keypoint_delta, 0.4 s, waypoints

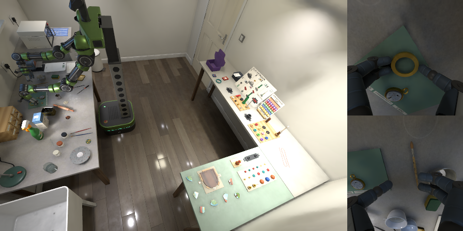R -1319 1250 1232, 1 100 0, -40 1 92, 47, tips 0 -33 130, 12 32 131, -12 32 131. L -1240 1334 995, 0 100 0, -97 0 26, 52, tips 0 34 132, 12 -34 133, -12 -34 133. Base. Camera 1342, 11 80 59, 99 -14 0

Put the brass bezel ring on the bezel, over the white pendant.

R500500499502500498497499506t500500500i500501500m500501500 L501499500507500497493500501t500496497i500505497m500505497
